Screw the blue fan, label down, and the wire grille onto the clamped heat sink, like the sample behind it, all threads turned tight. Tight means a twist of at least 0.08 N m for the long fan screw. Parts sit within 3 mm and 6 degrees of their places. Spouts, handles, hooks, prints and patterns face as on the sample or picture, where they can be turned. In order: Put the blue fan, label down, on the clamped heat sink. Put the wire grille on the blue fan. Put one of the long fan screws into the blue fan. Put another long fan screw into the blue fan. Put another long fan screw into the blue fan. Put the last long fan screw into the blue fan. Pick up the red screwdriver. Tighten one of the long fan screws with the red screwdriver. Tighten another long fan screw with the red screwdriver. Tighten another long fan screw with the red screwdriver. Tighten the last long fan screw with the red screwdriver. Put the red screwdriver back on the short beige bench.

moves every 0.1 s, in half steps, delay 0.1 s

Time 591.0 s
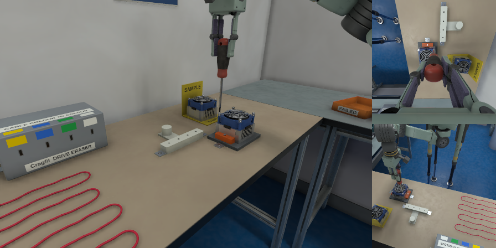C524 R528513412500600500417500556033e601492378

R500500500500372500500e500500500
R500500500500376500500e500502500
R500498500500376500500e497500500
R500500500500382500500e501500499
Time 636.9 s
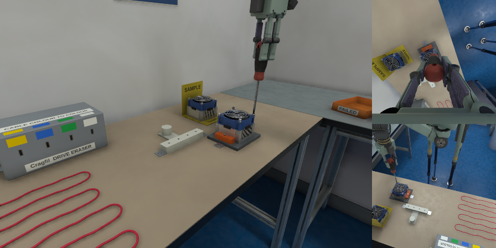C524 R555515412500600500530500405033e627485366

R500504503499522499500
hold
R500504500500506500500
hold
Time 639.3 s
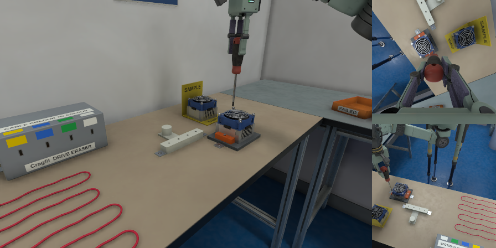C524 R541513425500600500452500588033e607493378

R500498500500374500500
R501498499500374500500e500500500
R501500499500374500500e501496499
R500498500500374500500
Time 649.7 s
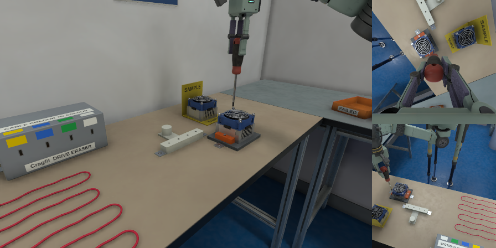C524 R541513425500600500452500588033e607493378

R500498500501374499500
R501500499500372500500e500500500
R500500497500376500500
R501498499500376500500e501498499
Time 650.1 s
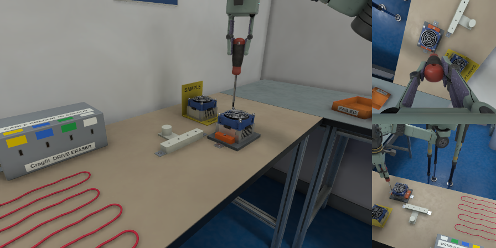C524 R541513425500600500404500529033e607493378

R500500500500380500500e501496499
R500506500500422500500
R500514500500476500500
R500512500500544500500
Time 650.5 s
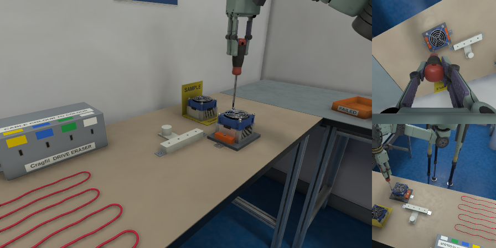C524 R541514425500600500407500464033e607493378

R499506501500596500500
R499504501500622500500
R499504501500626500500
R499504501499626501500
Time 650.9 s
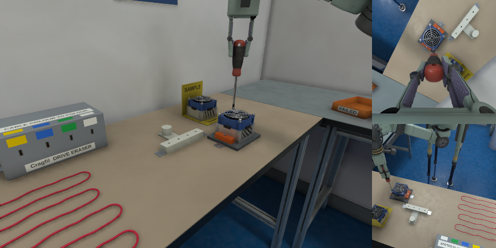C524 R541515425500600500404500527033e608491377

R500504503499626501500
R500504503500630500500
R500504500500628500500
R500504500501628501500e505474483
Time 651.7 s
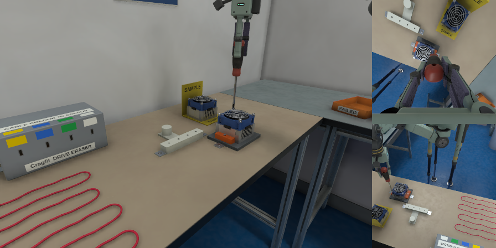C524 R541515425501600500546499589033e608483372

R500504503500628500500
R500504503500628500500e501504501
R500504500500628500500e503504500
R500504500501628501500
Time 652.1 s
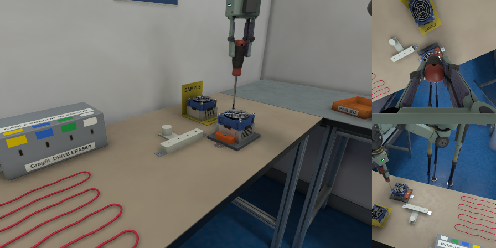C524 R542515425501600500600499507033e608483372

R500504500500626500500e503504500
R500504500500626500500
R500504500500626500500e502508504
R500504500500626500500
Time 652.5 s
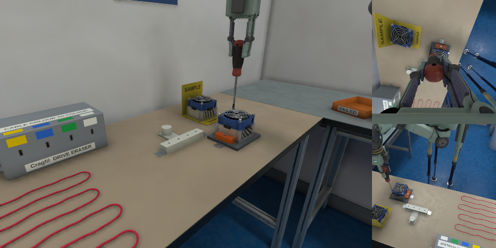C524 R542515425500600500568500427033e608483372

R500504500500618500500e501502501
R500504500500578500500
R501504501500534500500
R500504503
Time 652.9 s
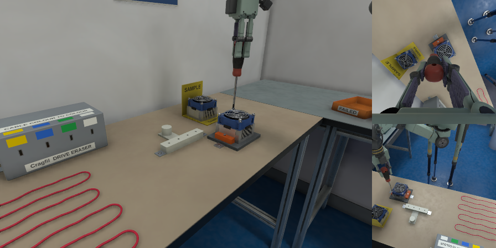C524 R542515425500600500519500402033e608483372

hold
hold
R501496501
R501490501500492500500
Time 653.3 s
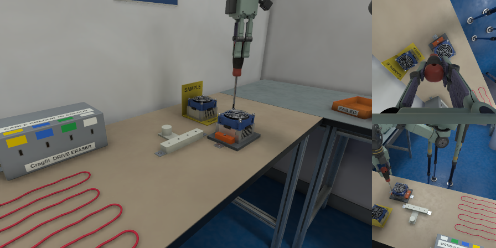C524 R542515425500600500518500402033e608483372

R500490500500452500500
R499494499500406500500
R500500500500380500500
R500500503500376500500
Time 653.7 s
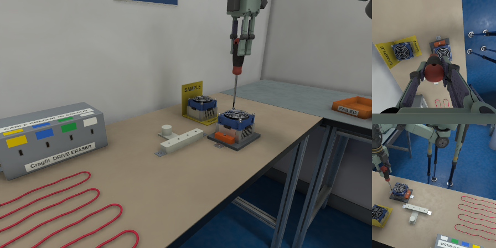C524 R542513425500600500558500419033e608484373

R500498500500374500500
R500500500500372500500
R500500500500376500500
R499500501500374500500
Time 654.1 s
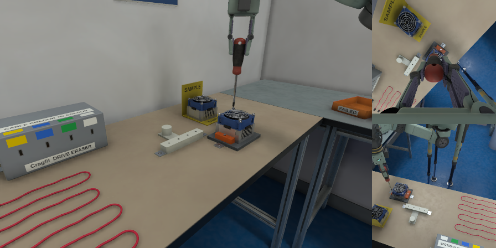C524 R542513425500600500600500494033e607488375

R497498500500374500500
R500500500500372500500
R500500500500372500500
R500500500500374500500e499506504
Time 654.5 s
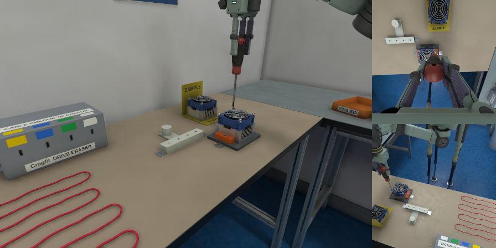C524 R541513426500600500567500574033e607492377

R499500499500374500500
R499500499500374500500e500498500
R500500500500376500500
R500498500500374500500e500496497
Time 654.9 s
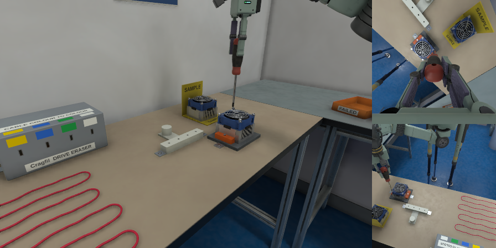C524 R541513425500600500472500596033e607493378

R500500500500376500500
R501498499500374500500e501498499
R500500497500374500500e501498499
R501498499500374500500e501496499
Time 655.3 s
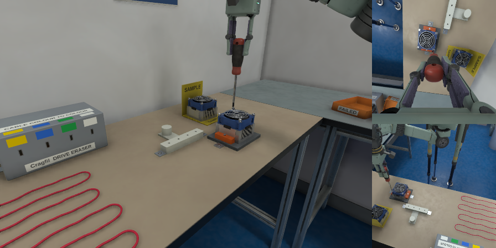C524 R541513425500600500408500539033e607493378

R500500500500374500500e499496499
R500500500500384500500
R500508500500422500500
R500512500500476500500
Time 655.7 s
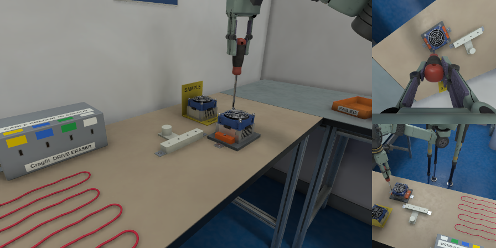C524 R541514425500600500405500468033e607493378

R500510500500544500500
R500506500500596500500
R499504501500622500500e508480488
R499504501500626500500
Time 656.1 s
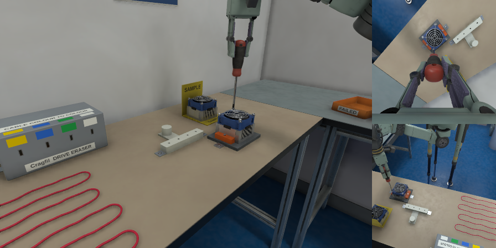C524 R541515425500600500400500505033e608493378

R499504501500626500500
R499504501500626500500
R500504503500626500500
R500504503501628501500
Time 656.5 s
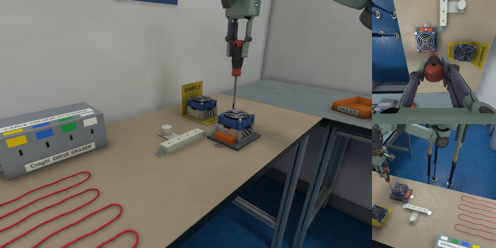C524 R541515425500600500450500586033e608487375

R501504501501628501500
R500504500501628501500
R499504501500626500500e501492493
R499504501500628500500
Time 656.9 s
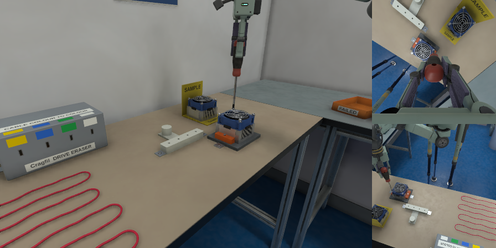C524 R541515425500600500537500593033e608484373

R500504503500626500500e500502500
R501504501500626500500e504502498
R500504500500624500500e504504501
R500504500500626500500e504504501
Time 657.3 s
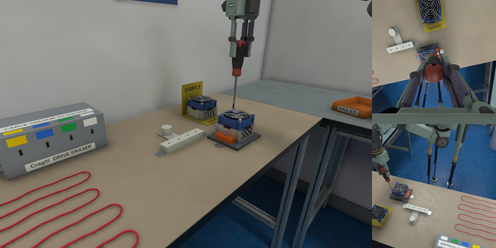C524 R542515425500600500595500530033e608483372

R500504500500628500500
R500504500500626500500e501504501
R500504500500628500500
R500504500500630500500e502508504
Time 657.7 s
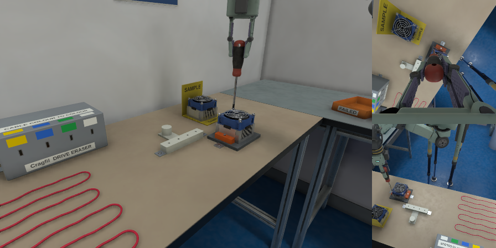C524 R542515425501600500589500454033e608483372

R500504500500626500500
R500504500500618500500
R500504500500578500500
R499504501500530500500
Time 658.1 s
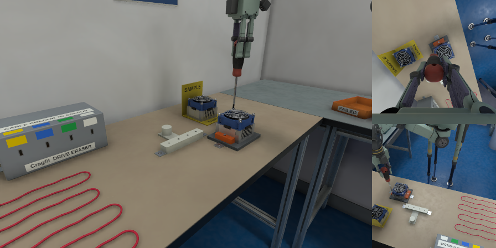C524 R542515425500600500524500403033e608482372

hold
hold
R501496501
R501490501499494501500
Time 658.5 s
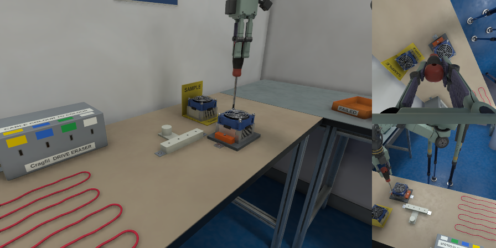C524 R541515425501600500518500402033e608481371

R501490501500452500500
R500494500500406500500
R500500500500378500500
R500500500500374500500
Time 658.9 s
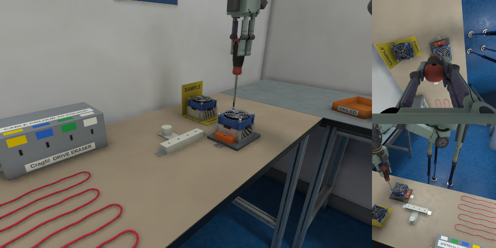C524 R542514425500600500558499419033e608483372

R500500500500374500500
R499498501500376500500
R499500501500376500500
R500500500500374500500
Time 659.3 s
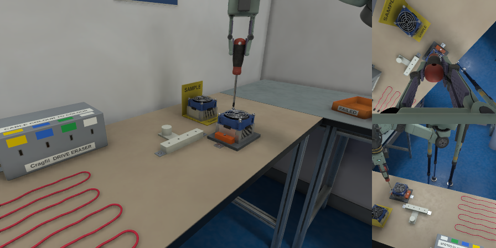C524 R542514426501600500600499495033e607487375

R500500500500374500500
R499500499500374500500
R499500499500376500500
R499500499500374500500
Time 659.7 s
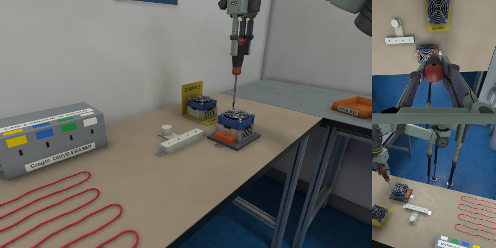C524 R541514425500600500558500581033e607492377

R499500501500374500500
R499500499500374500500e499502501
R500498500500374500500
R501498499500374500500e501496499
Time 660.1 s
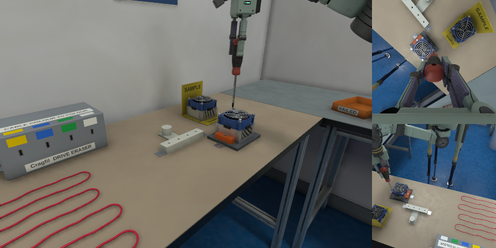C524 R541514425500600500484500599033e607493378

R500500500500374500500
R500500500500374500500e501496499
R499500499500372500500
R501498499500376500500e500496497
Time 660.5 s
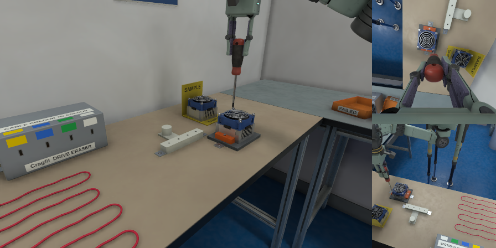C524 R541514425499600500413500549033e607493378

R501500499500372500500
R501500499500382500500e501496499
R499506499500424500500
R500512500501478499500
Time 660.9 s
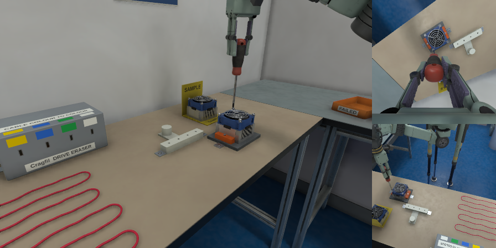C524 R541514425500600500407499464033e607493378

R500512500500544500500
R499506501500594500500
R499504501499622501500
R499504501500630500500
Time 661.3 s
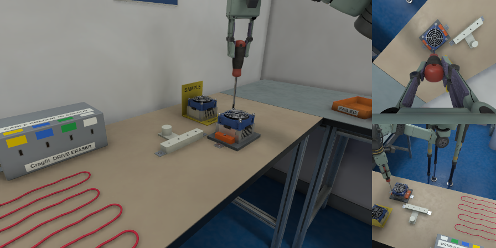C524 R541515425500600500401500516033e608491377

R499504501500628500500
R499504501500628500500
R500504503500626503500
R501504501500630503500
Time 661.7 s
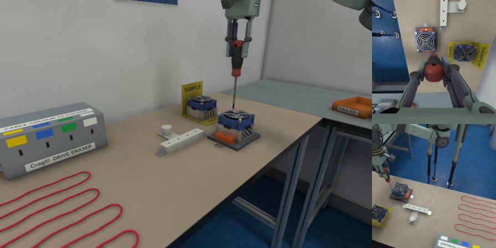C524 R541515425501600500441500580033e608489376

R500504503500628500500
R499504501500628500500
R499504501500628500500e501490493
R500504500501630501500
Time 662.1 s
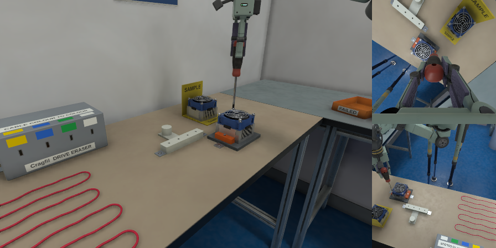C524 R541515425500600500525500597033e608485373

R501504501500628500500e501496496
R501504501500628500500e503502500
R501504501500626500500
R500504500500626500500e501504501
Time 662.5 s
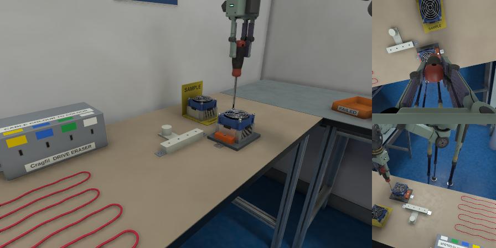C524 R542515425500600500591500541033e608483372

R500504500500630500500
R500504500500626500500e502506504
R500504500500628500500
R500504500500628500500e503510506
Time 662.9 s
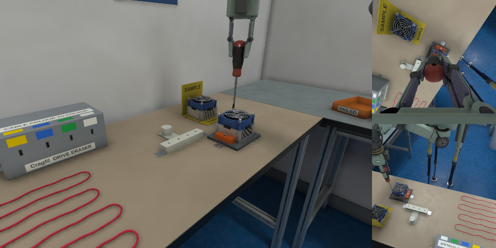C524 R542515425501600500589500454033e608483372

R500504500500628500500
R500504500500618500500
R500504500500576500500
R500504500500532500500
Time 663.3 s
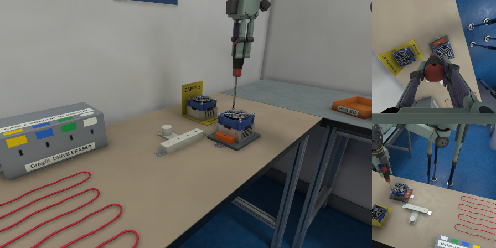C524 R542515425500600500525500403033e608482372

hold
hold
R500496503499502501500
R500490503499494501500
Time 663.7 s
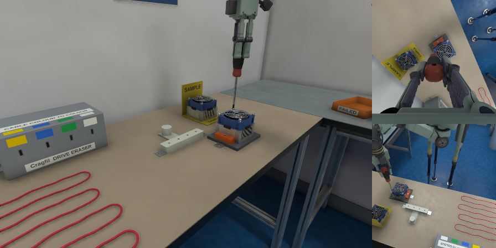C524 R542515425500600500519500402033e609481371

R501490501500452500500
R501494499500404500500
R500500500500378500500
R499500501500374500500
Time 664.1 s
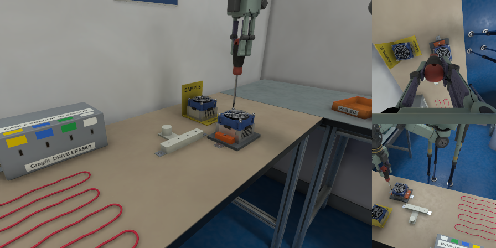C524 R542514425500600500567500426033e608484373

R499500501500376500500
R499498501500374500500
R500500500500374500500
R500500500500372500500
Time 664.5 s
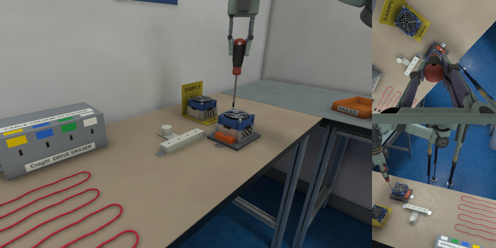C524 R542514426500600500600500494033e608487375

R500500500500374500500
R499500501500374500500
R499500501500376500500
R497500500500374500500
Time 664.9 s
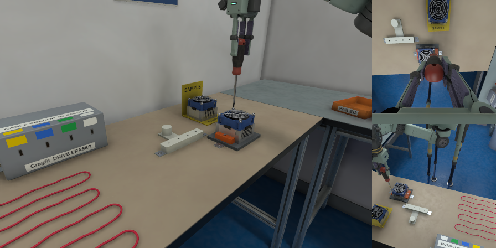C524 R541514426500600500558500581033e607492377

R499500499500374500500
R500500497500372500500e501504501
R499498499500372500500
R499498499500372500500e500496497
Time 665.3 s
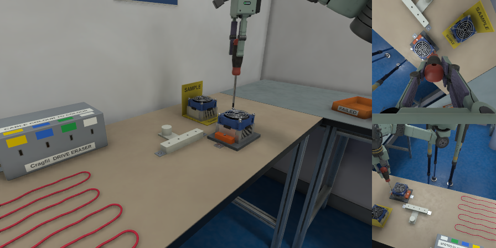C524 R541514426500600500483500599033e607494378

R499500499500376500500
R501500499500372500500e503494497
R501498499500376500500
R501498499500372500500e501496499
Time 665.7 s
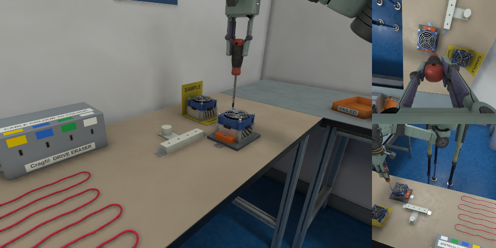C524 R541514425500600500408500540033e607493378

R501500499500372500500
R500502500500384500500e501498499
R500508500500426500500
R500512500500478500500
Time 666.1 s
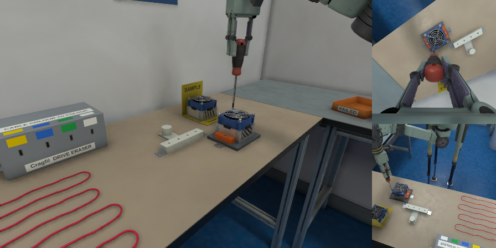C524 R541514425500600500405500468033e607494378

R500510500500542500500
R499506501500594500500
R499504501499622501500
R499504501499628501500
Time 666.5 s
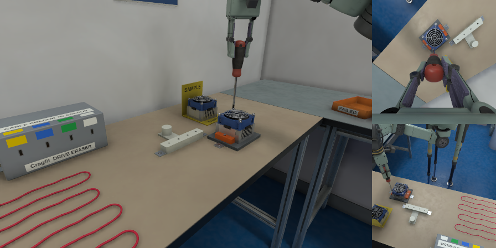C524 R541515425500600500401500515033e608492377

R499504501500628500500
R499504501500630500500
R500504503500628503500
R500504503500628503500
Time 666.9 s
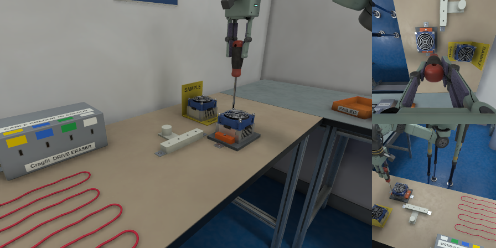C524 R541515425501600500441500580033e608489376

R499504501500628500500
R499504501500626500500e502472483
R500504500501630501500e505486491
R501504501501624501500
